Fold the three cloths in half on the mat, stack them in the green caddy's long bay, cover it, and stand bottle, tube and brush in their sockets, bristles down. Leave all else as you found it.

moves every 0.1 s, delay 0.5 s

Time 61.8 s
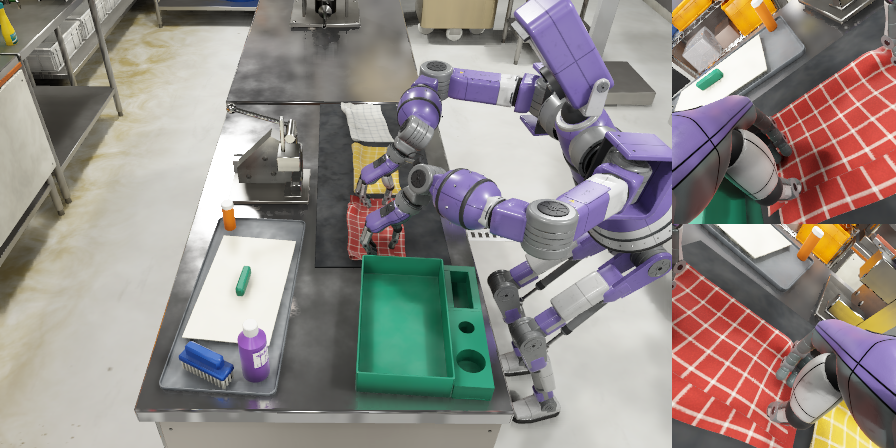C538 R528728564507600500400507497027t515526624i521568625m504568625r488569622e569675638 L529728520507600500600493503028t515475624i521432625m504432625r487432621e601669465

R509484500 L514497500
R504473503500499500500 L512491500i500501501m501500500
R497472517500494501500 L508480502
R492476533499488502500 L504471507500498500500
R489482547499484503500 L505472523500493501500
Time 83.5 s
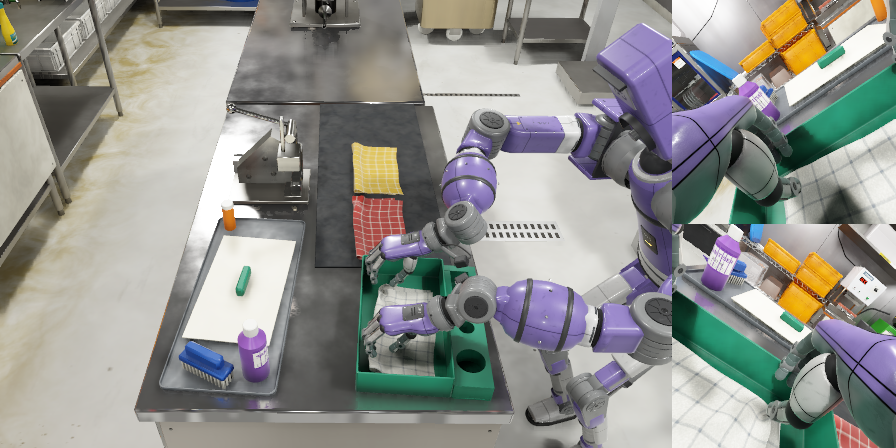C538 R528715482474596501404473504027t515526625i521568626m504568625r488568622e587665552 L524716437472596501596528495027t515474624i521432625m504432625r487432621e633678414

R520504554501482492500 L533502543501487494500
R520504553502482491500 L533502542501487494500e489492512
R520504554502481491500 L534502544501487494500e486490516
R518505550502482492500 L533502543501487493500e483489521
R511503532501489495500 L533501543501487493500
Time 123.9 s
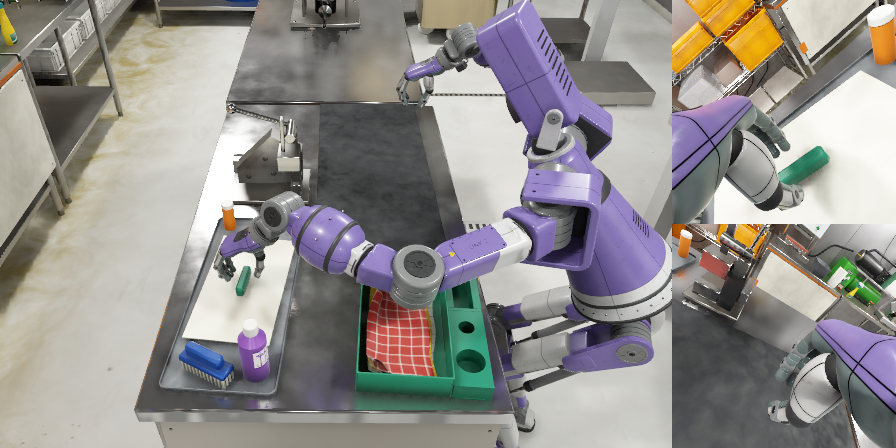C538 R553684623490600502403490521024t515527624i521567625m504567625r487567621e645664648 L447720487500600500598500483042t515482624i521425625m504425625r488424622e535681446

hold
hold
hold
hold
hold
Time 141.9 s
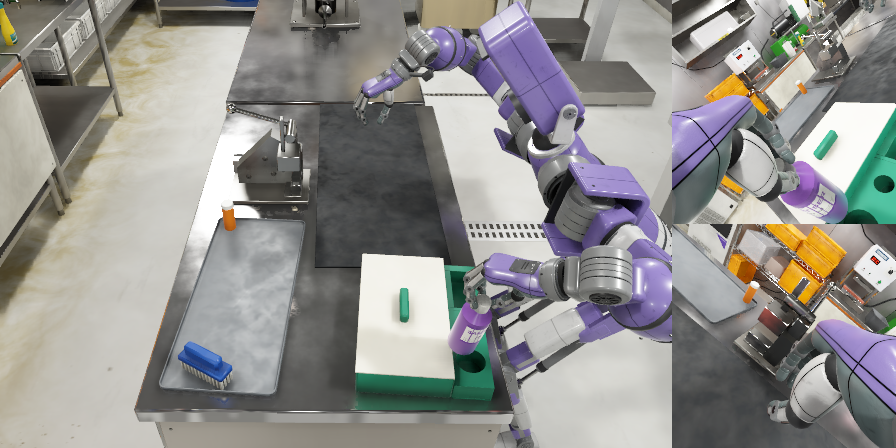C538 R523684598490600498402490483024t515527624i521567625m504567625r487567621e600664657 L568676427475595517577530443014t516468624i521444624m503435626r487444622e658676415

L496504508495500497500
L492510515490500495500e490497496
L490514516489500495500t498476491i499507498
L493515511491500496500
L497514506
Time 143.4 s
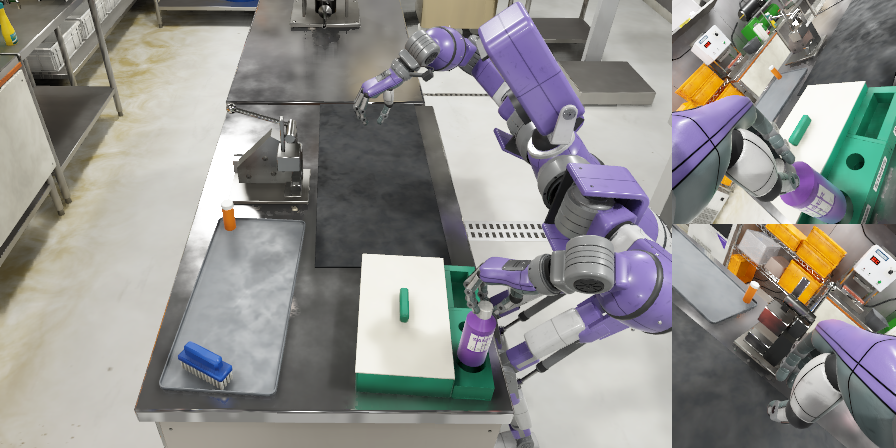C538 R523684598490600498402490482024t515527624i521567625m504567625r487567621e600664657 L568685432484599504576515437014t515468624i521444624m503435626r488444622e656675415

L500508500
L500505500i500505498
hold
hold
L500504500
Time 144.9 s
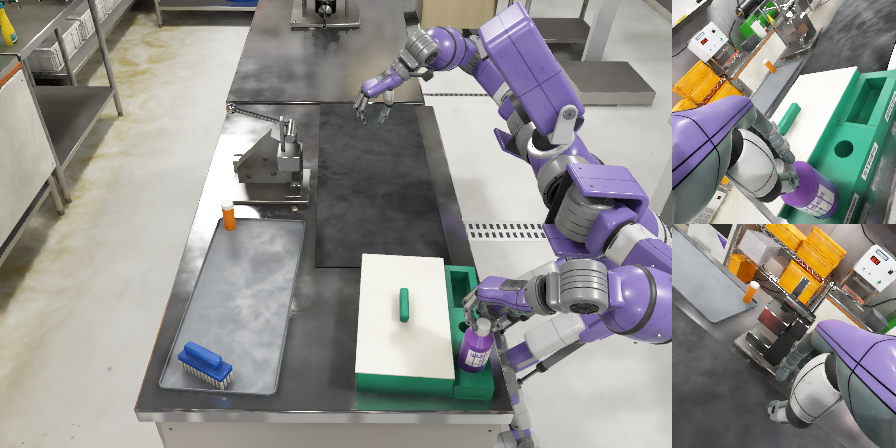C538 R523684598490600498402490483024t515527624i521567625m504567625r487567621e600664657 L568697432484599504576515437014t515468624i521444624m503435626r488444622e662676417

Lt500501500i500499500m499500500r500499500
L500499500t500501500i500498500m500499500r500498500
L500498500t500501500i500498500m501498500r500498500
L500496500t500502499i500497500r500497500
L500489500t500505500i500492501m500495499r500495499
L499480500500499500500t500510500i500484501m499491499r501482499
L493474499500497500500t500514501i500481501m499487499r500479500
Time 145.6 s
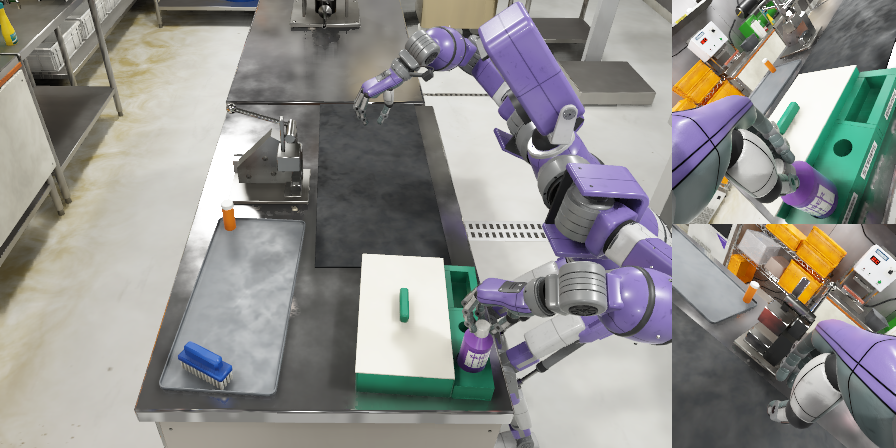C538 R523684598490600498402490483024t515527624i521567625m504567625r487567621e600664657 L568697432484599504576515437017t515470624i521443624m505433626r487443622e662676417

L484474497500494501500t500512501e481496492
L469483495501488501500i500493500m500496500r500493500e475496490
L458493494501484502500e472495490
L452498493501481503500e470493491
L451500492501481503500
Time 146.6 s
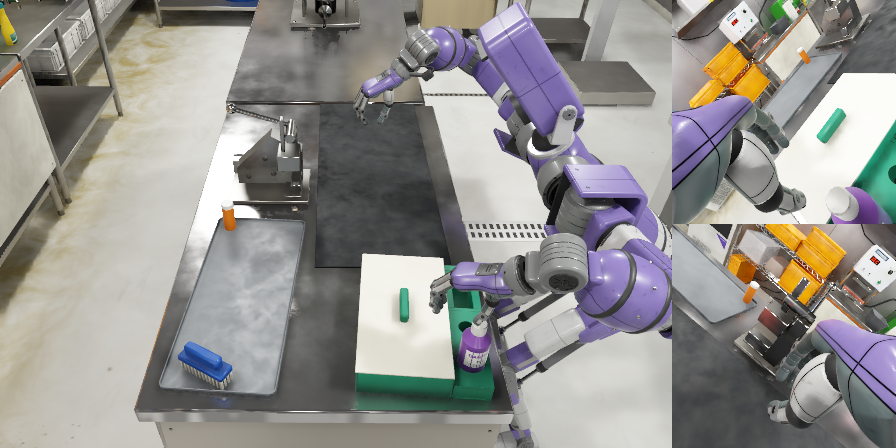C538 R523684598490599498402490483024t515527624i521567625m504567625r487567621e600664657 L549685429481598501590518459054t515488625i521419625m505419625r487418622e644672411

L451501492501480504500
L451502492500480503500
L452502492500481503500
L450501492500481503500e450504513
L451501492500481503500e453501516
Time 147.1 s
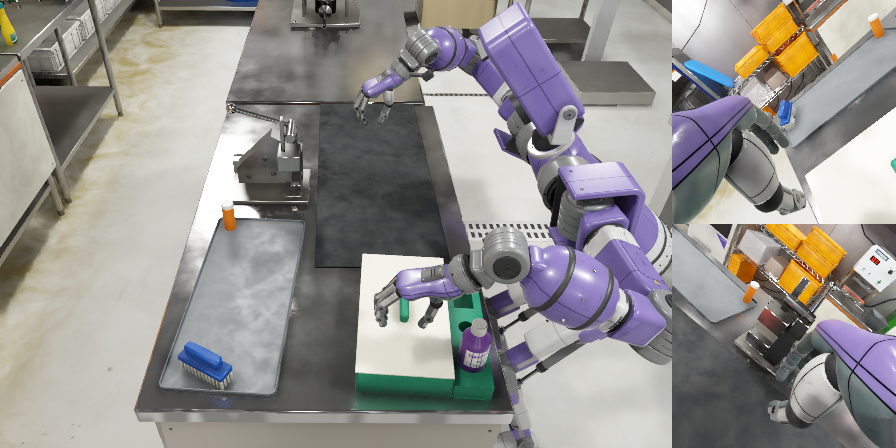C538 R523684598490600498402490483024t515527624i521567625m504567625r487567621e600664657 L524685424478597496597522492054t515488625i521419625m505419625r487418622e623672409

L451501493500480503500e453499520
L451501493500480503500
L450501493500480503500
L455501493500482503500
L471501495499488502500
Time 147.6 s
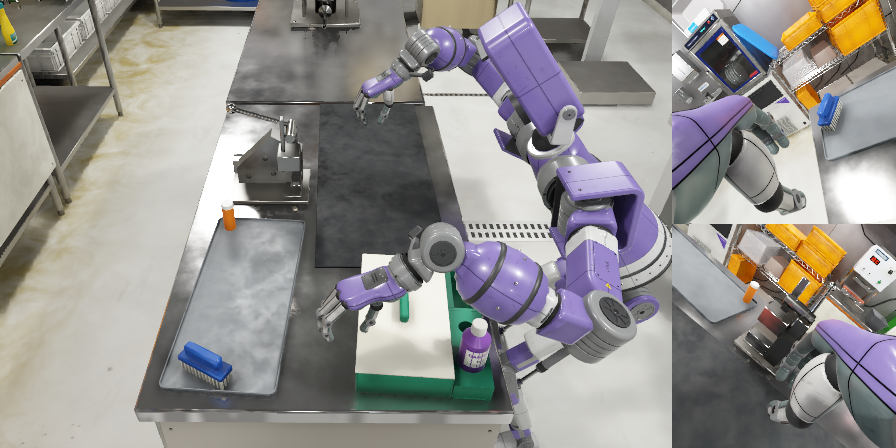C538 R523684598490600498402490483024t515527624i521567625m504567625r487567621e600664657 L496686419476596489592526529054t515488625i521419625m505419625r487418622e598675414

hold
L499499498
hold
B500500499
B501500493
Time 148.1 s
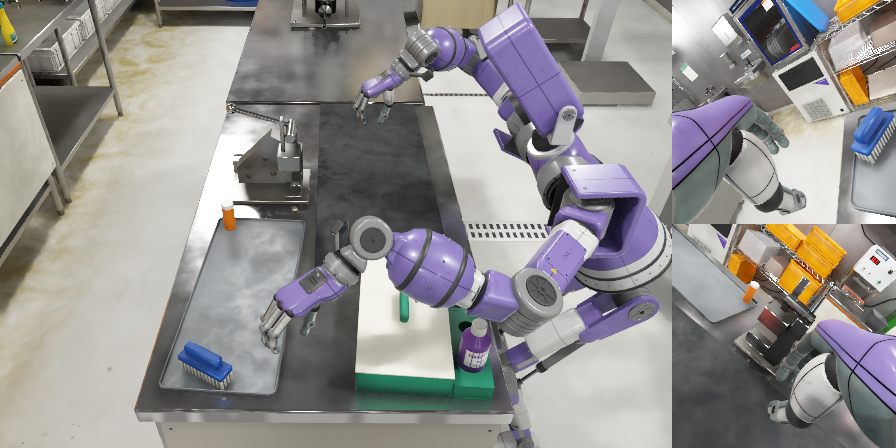C538 R523684598490600498402490483024t515527624i521567625m504567625r487567621e600664657 L475686416476596484579528555054t515488625i521419625m505419625r487418622e575674427

B501499481
B502497467
B502496454
B503495442
B503494432
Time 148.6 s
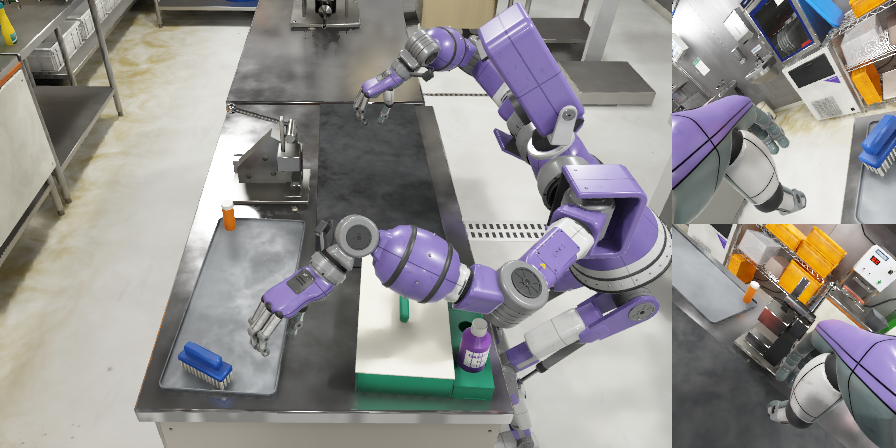C538 R524684599490600498402490483024t515527624i521567625m504567625r487567621e600664657 L473686415476596483577530556054t515488625i521419625m505419625r487418622e574674428

B503493427
B503493423
B504494423
L500500500 B504494423
B503494428
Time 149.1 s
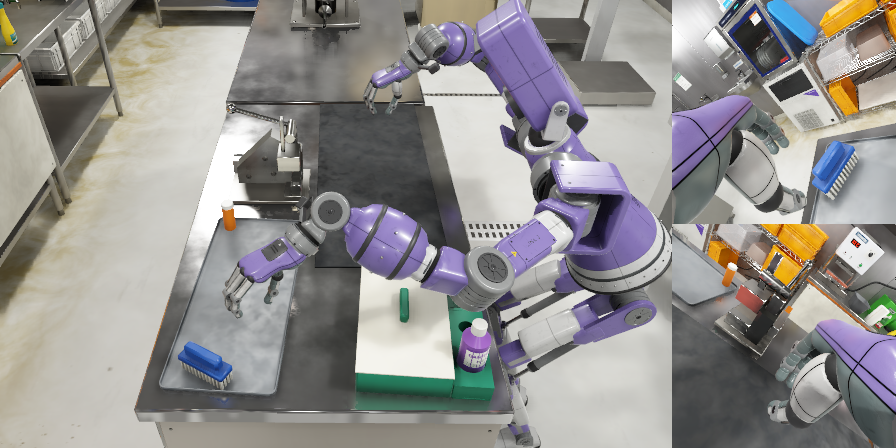C538 R534684618490599500401490498024t515527624i521567625m504567625r487567621e621664665 L456686445474596486585530543054t515488625i521419625m505419625r487418622e555674445

B503494434
B503495444
B502496456
B501497469
B501499483
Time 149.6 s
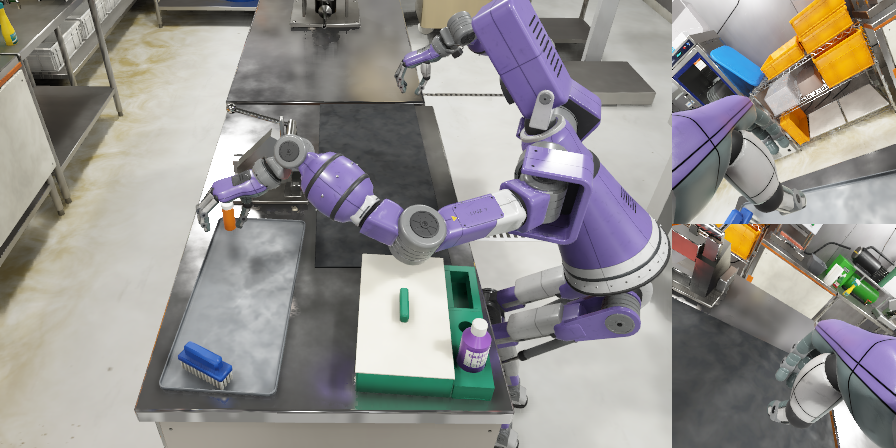C538 R559684649490599502404490525024t515527624i521567625m504567625r487567621e655664671 L437686504471596494594529519054t515488625i521419625m505419625r487418622e532674476

hold
hold
hold
hold
hold
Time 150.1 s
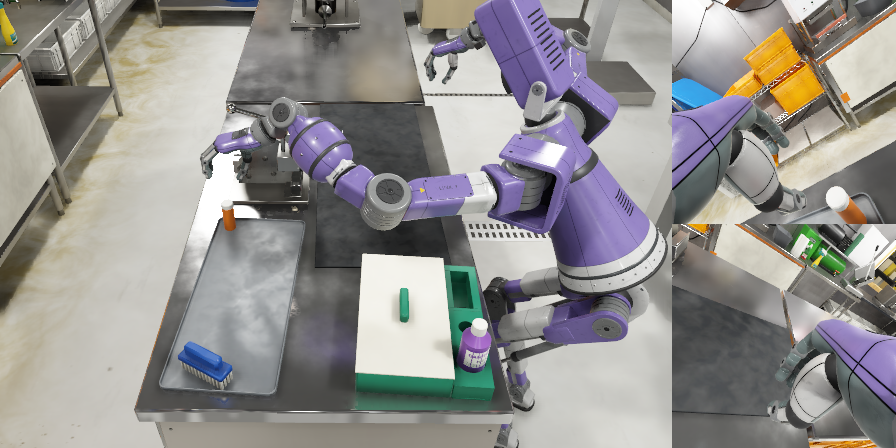C538 R578684665491599504409490541024t515527624i521567625m504567625r487567621e674664670 L434686541470596499595530503054t515488625i521419625m505419625r487418622e524674495

hold
hold
L499515500500507500500
L497529500500513500500
L496538499500516500500
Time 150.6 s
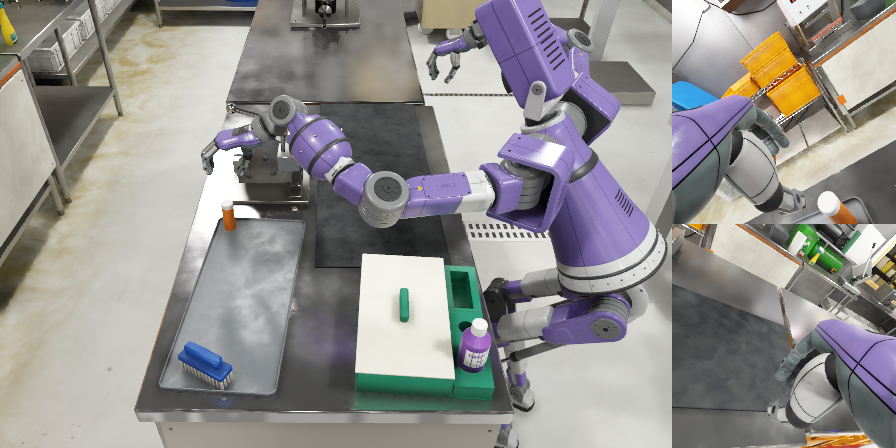C538 R578684665491599504409490541024t515527624i521567625m504567625r487567621e674664670 L433686542470595499595530502054t515488625i521419625m505419625r487418622e524674495

L496535500501516500500
L497534500501514500500
L498531500501511500500
L499524500500506500500
L500519500500503500500
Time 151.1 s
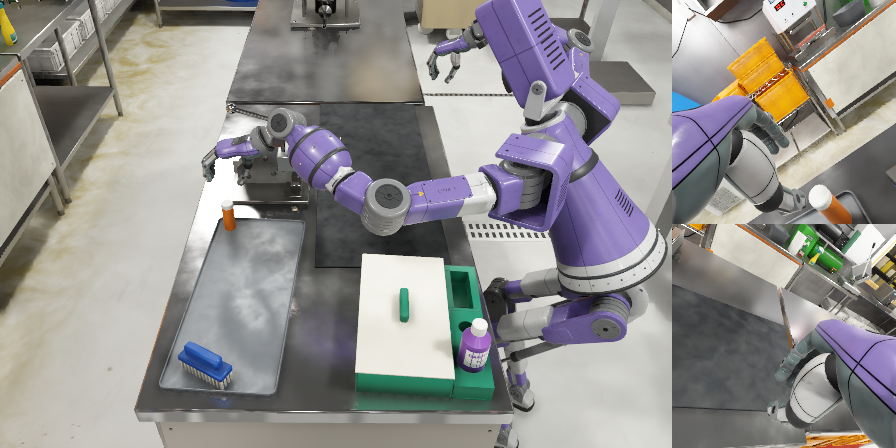C538 R578684665491600504409490541024t515527624i521567625m504567625r487567621e674664670 L432696542470595503595530488054t515488625i521419625m505419625r487418622e525678491

L500517501
L500515500
L500510500
L500503500
hold
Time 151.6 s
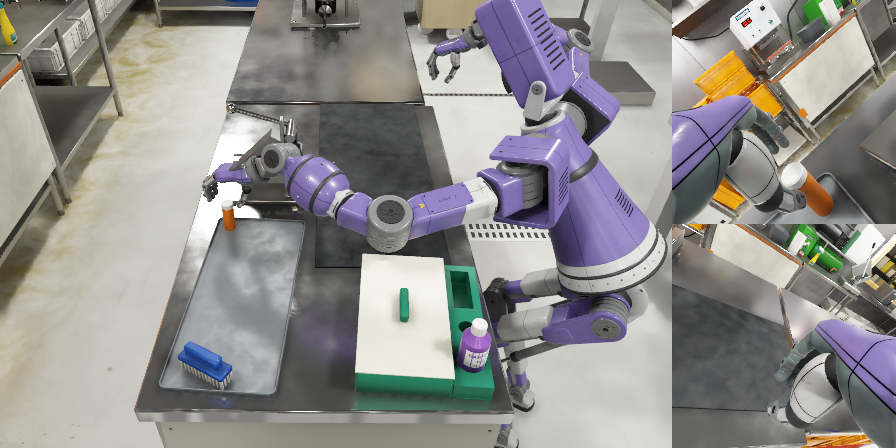C538 R578684665491600504409490541024t515527624i521567625m504567625r487567621e674664670 L431710542471596508592530473054t515488625i521419625m505419625r487418622e527684487

hold
Lt500493500i500505500m499505500r500505500
hold
Lt500494500i500505500m500505500r500505500
Lt500495500i500505500m500505500r500505500
Lt500496500i500505500m500505500r500505500
Lt500496500i500505500m500505500r500505500
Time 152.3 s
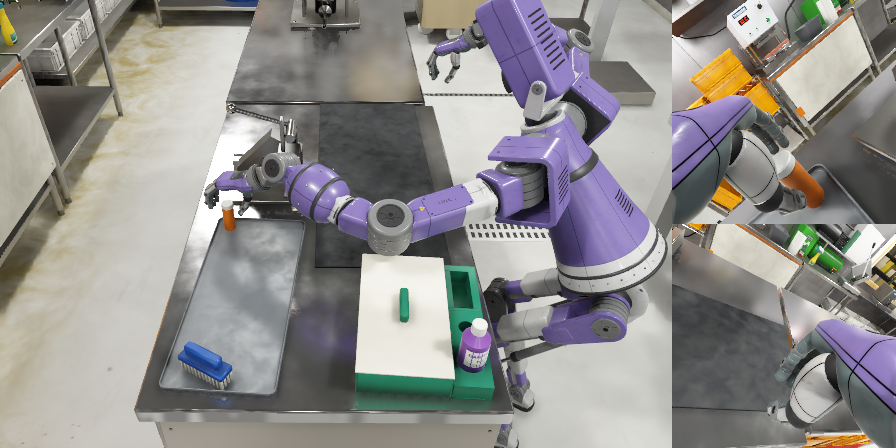C538 R578684665491600504409490541024t515527624i521567625m504567625r487567621e674664670 L431714542472595509591530473053t515488625i521419625m505419625r487418622e527686487

Lt500495500i500505500m500505500r500505500
Lt500495500i500505500m500505500r500505500
Lt500495500i500505500m500505500r500505500
Lt500499500i500505500m500506500r500505500
Lt500494498i500502499m500501499r500505500
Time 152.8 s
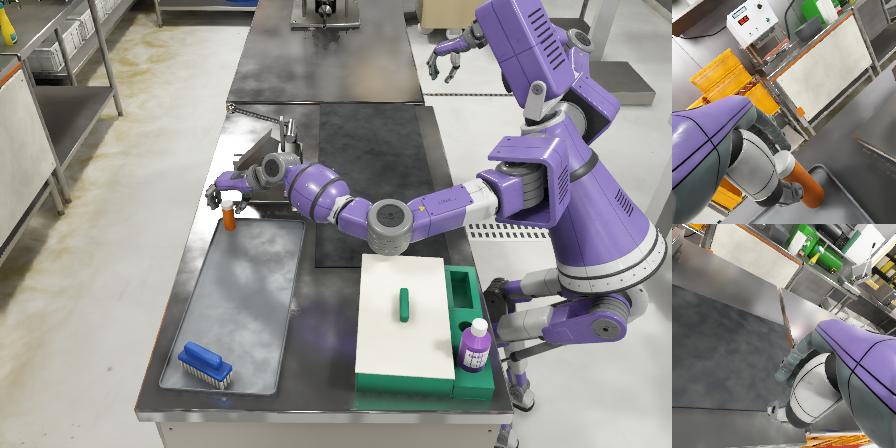C538 R578684665491600504409490541024t515527624i521567625m504567625r487567621e674664670 L431714542472595509591530473035t515478625i521428625m504428625r487427622e527686487

Lt501488497i499504499m500502499
Lt501482495i499506498m500502498
Lt501485496m500504498
Li500509498m501506498r500501500
hold
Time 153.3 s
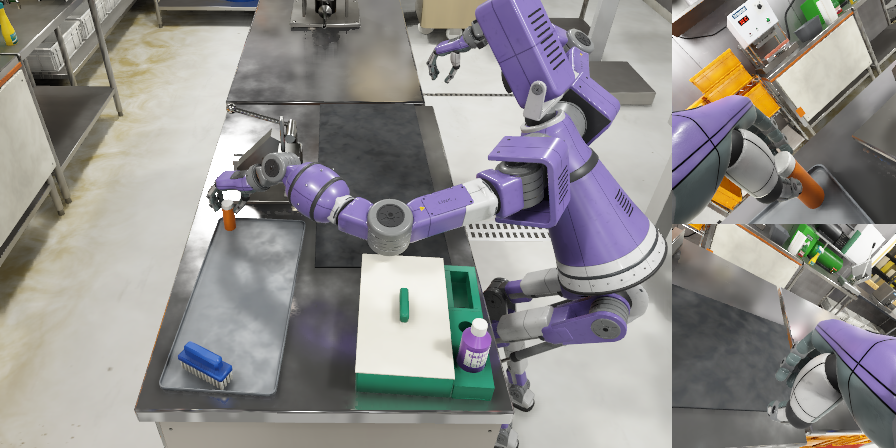C538 R578684665491600504409490541024t515527624i521567625m504567625r487567621e674664670 L432714543471595509591530473027t515476625i521434626m504434626r487435622e527686487

hold
L500490500e499493500
L502480499
L509470494500502500500
L519469488500505500500
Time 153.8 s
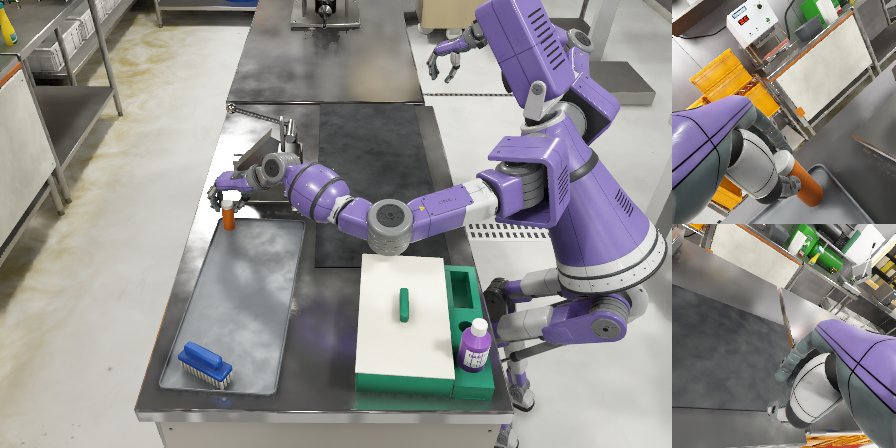C538 R578684665491600504409490541024t515527624i521567625m504567625r487567621e674664670 L431714542472595509591530473024t515472624i521433625m504433625r488438622e527686487

L531475481500508500500
L540484476500511499500
L545489473500512499500
L545490473500512499500
L545491474500512499500
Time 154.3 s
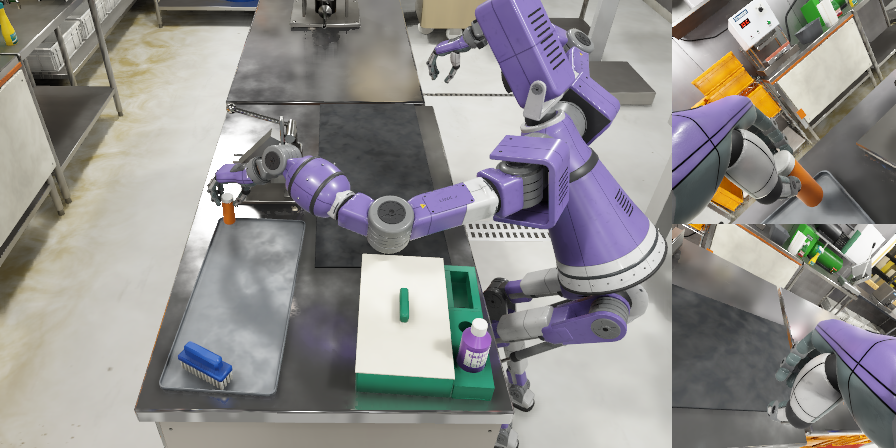C538 R578684665491600504409490541024t515527624i521567625m504567625r487567621e674664670 L434706541472595509591530471024t515473624i521434625m504433625r488439622e528682482

L546490473501512499500
L546490473500512499500
L545490473500513499500
L545490473500513499500e541488473
L544490473501512499500
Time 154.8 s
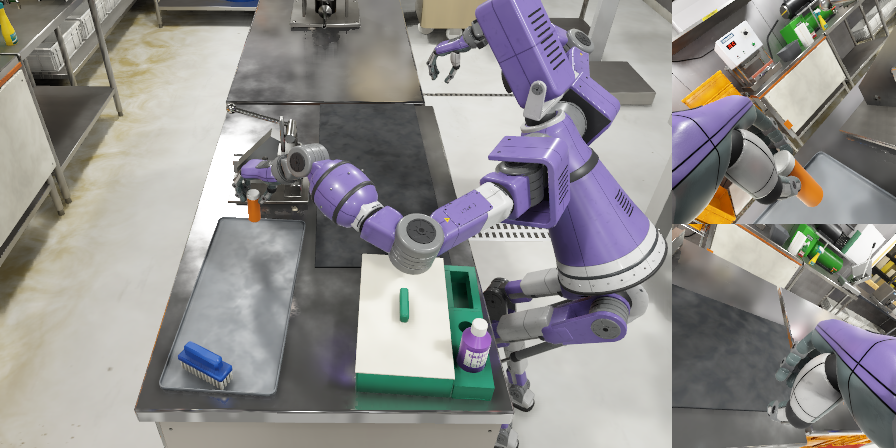C538 R578684665491600504409490541024t515527624i521567625m504567625r487567621e674664670 L455698529473595514584530454024t515473624i521434625m504433625r488439622e543677460

L546490473501512499500
L545491474500512499500
L545490473500512499500
L543490474500512499500
L541491475500512499500
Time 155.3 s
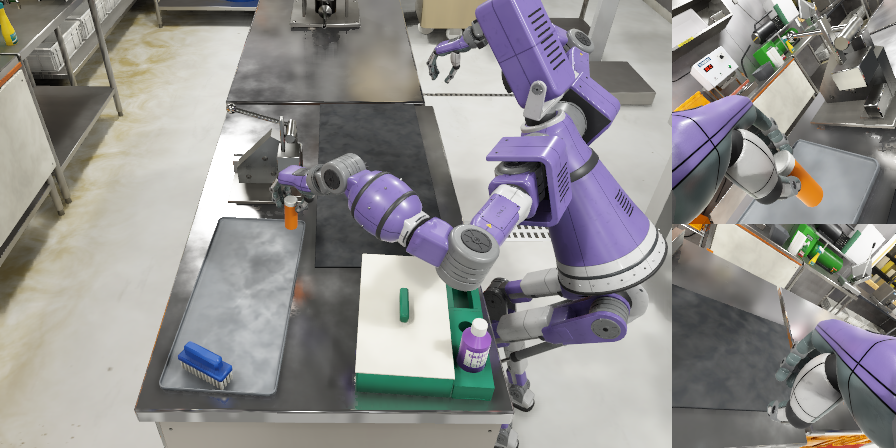C538 R578684665491600504409490541024t515527624i521567625m504567625r487567621e674665670 L479693516477595519572530437024t515473624i521434625m504433625r488439622e566670444

L534492479500510499500e527511494
L525494485500507499500
L515497491500505499500
L507499496
hold
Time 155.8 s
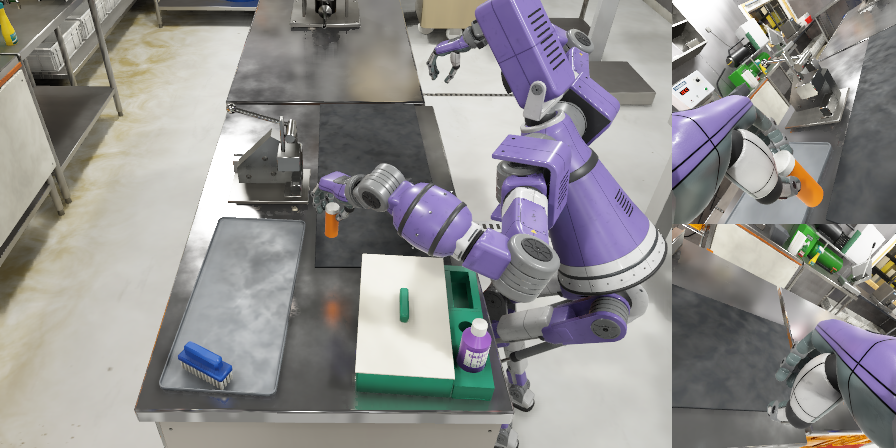C538 R578684665491600504409490541024t515527624i521567625m504567625r487567621e674665670 L502687503481595523558530424024t515473624i521434625m504433625r488439622e587669438

hold
L500500500
B499500501
B492498510
B479496526
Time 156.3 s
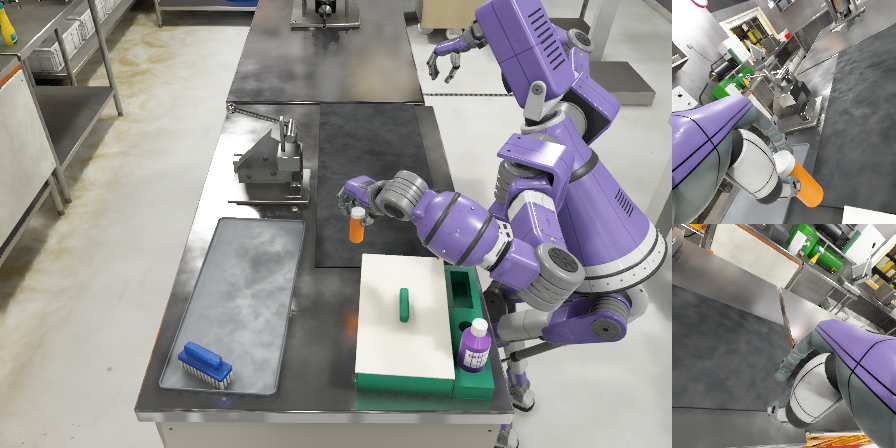C538 R578684665491600504409490541024t515527624i521567625m504567625r487567621e674665670 L512685497484595525550530419024t515473624i521434625m504433625r488439622e592672437

B465492544
B453489557
B446486566
B445486567
B449487564
B458490552
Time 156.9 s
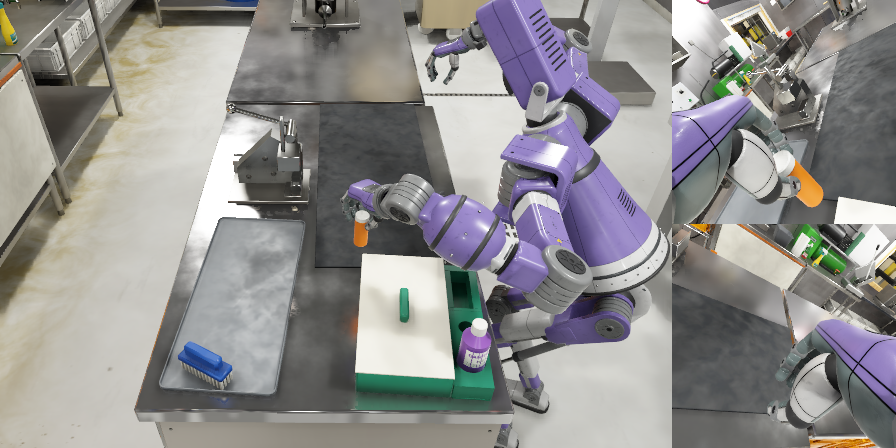C538 R577685660491600503407491537024t515527624i521567625m504567625r487567621e673664669 L518686490484596524554529421024t515473624i521434625m504433625r488439622e606672431

L498501501500500500500 B471494536
B487497517
hold
hold
hold
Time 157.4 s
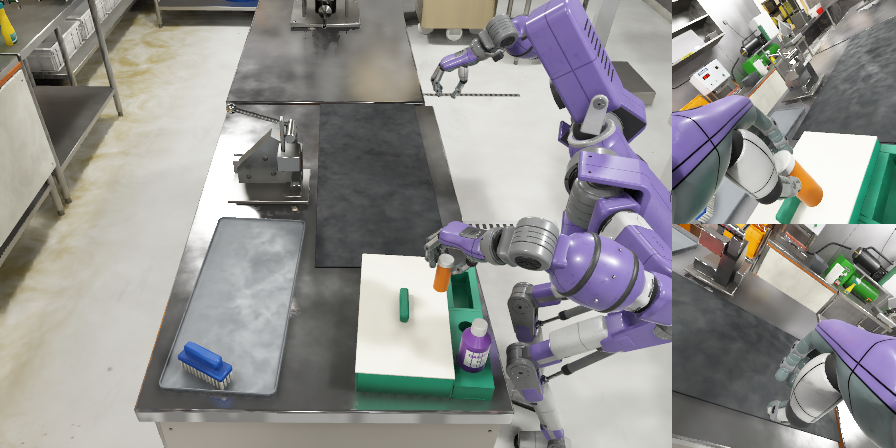C538 R580684634490599501402490515024t515527624i521567625m504567625r487567621e670664664 L562685455478595520570530436024t515473624i521434625m504433625r488439622e659672418

hold
hold
hold
hold
hold
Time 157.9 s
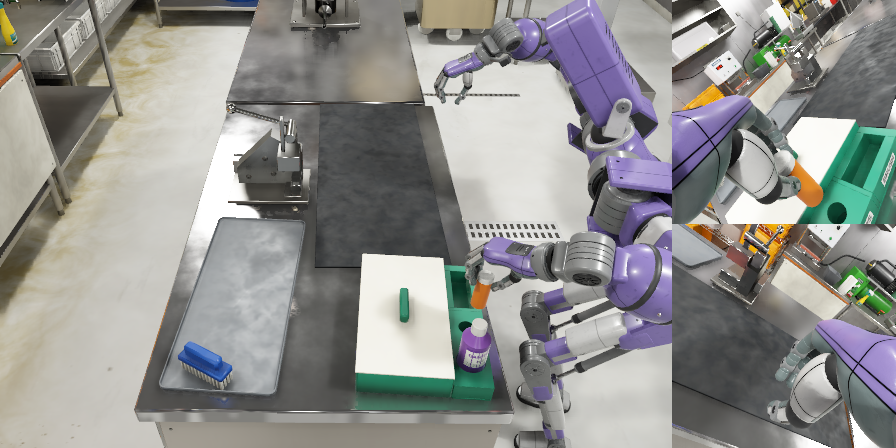C538 R580684629490600501401490510024t515527624i521567625m504567625r487567621e669664664 L570686450477595519573530439024t515473624i521434625m504433625r488439622e666672417

L497514503499492499500
L494528507498485498500
L494534508498485499500
L495532506499488499500
L497527503500493500500
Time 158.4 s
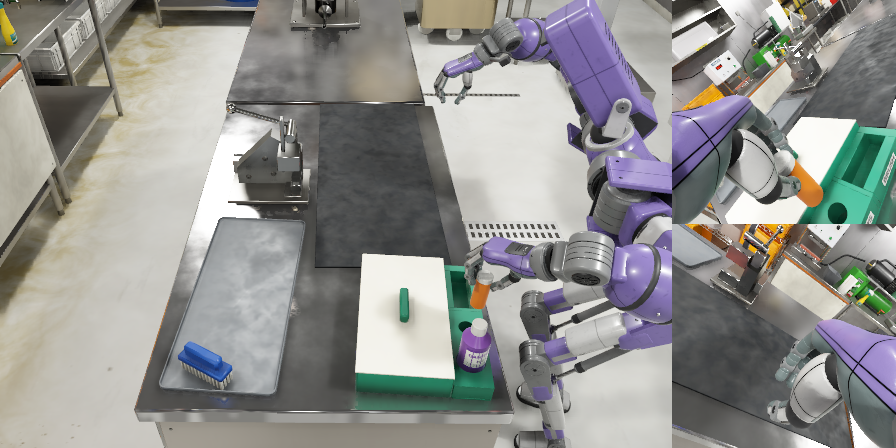C538 R580684629490600501401490510024t515527624i521567625m504567625r487567621e670664664 L570686449477595519573530439024t515473624i521434625m504433625r488439622e666672417

L499523501500497500500
L500517500
L500512500
L500510500
L500509500
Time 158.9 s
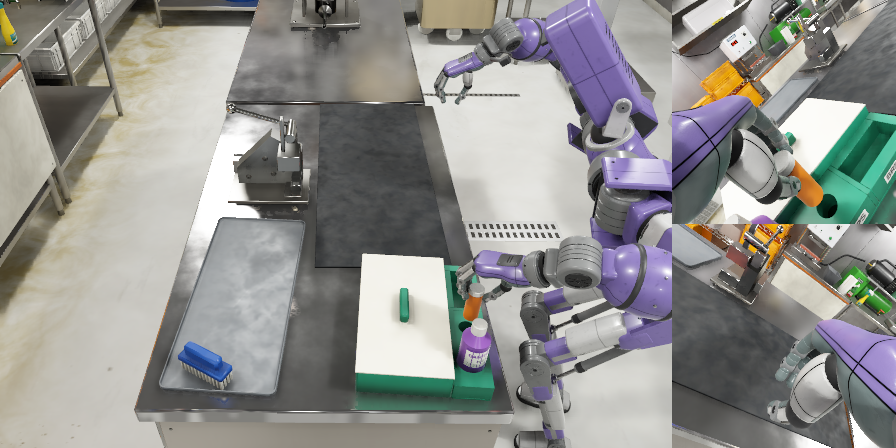C538 R580684629490600501401490510024t515527624i521567625m504567625r487567621e670664664 L568699452477596512585526455024t515473624i521434625m504433625r488439622e671668419

hold
Lt502486497i499509497m500505498
L500500500
hold
L500501500
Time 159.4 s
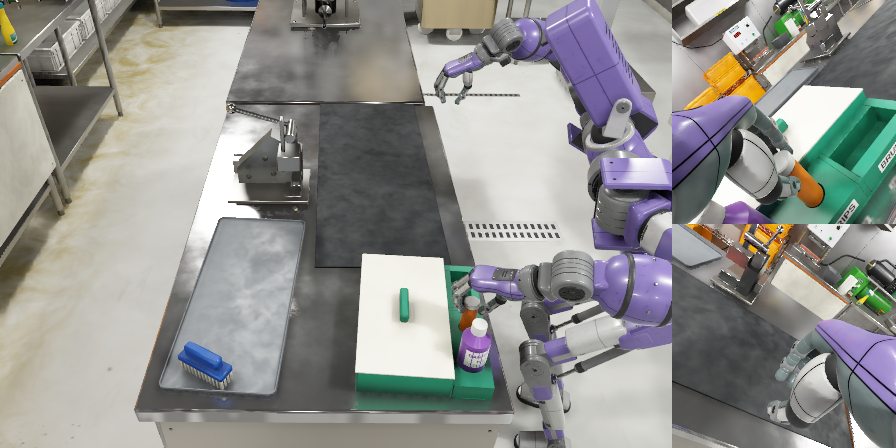C538 R580684629490600501401490510024t515527624i521567625m504567625r487567621e670664664 L568707452476596512586527456024t515473624i521434625m504433625r488439622e671668419

L500505500
L500510500
L500513500
L500512500
L500510500
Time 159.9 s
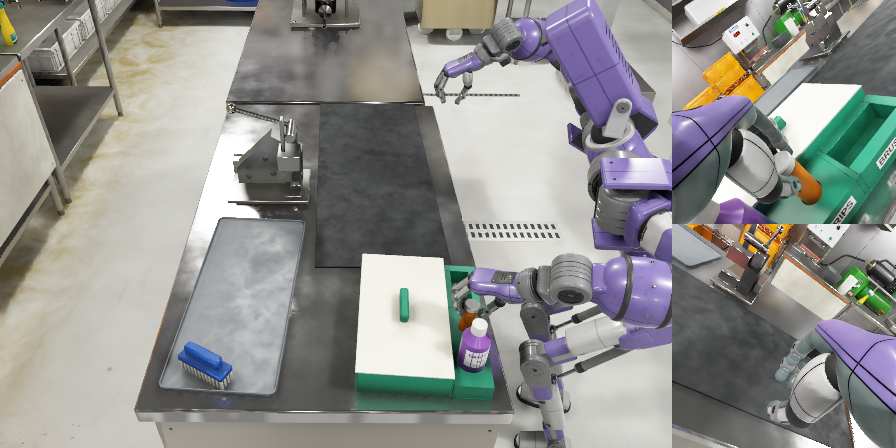C538 R580684629490600501401490510024t515527624i521567625m504567625r487567621e670664664 L568708452476596512586527456024t516473625i521434625m504433625r488439622e671668419

L500509500
hold
hold
hold
Lt500493498i500504499m500502499
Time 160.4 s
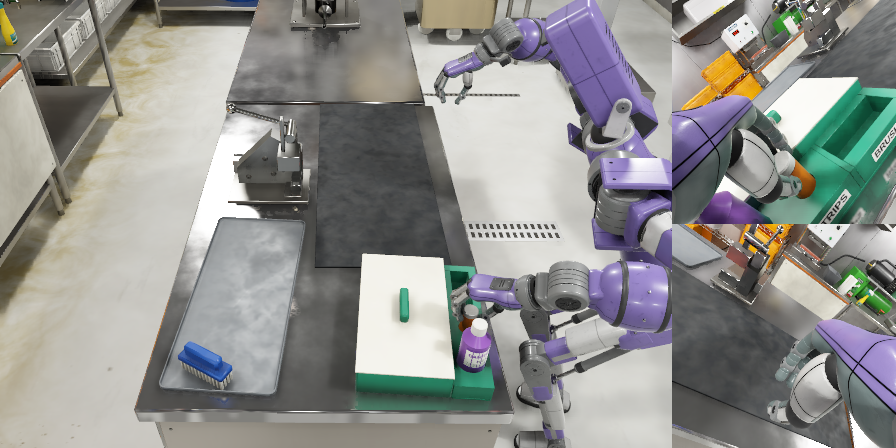C538 R580684629490600501401490510024t515527624i521567625m504567625r487567621e670664664 L568713452476596512585527456024t516473625i521434625m504433625r488439622e671668419

L500500500t500501500i500501500m500501500
Li500499500m500499500r500499500
L500499500t500501500i500498500m500498500r500498500
Lt500501500i500498500m500497500r500497500
L500497500t500503500i500497500m500497500r500496500
L501490500t500509500i500492500m500492500r500489500
L501481500i500492500r500489500e503503500
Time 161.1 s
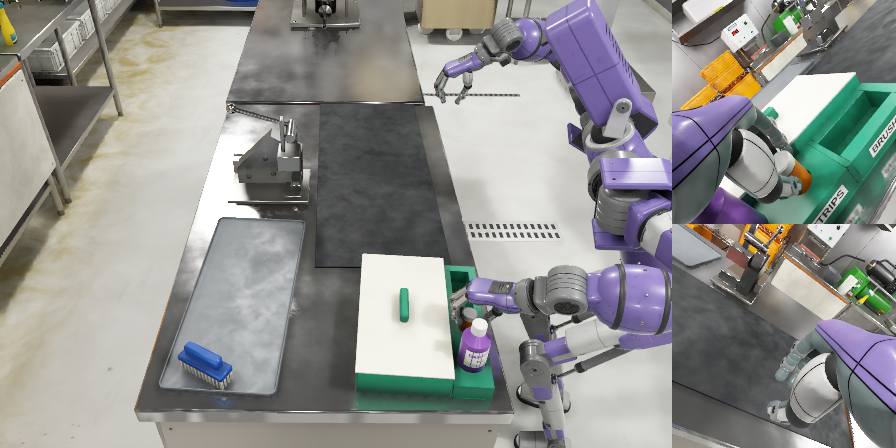C538 R580684629490600501401490510024t515527624i521567625m504567625r487567621e670664664 L568714452476596512585527456027t516475625i521433625m504433625r487438622e671668419

L500475500r500490500e501501500
L498472502e496496500
L493473516499499498500e487491497
L486474532499499497500t499500499e471486495
L481478543498498496500e457486494
